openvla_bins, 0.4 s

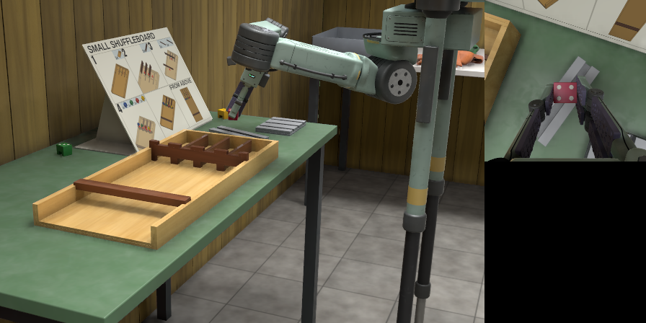R -22 -149 2027, -44 85 30, 7 -30 95, 30. Base. Camera 543, 1 -95 -30

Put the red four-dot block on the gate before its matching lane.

116 139 53 129 145 133 0 128 128 128
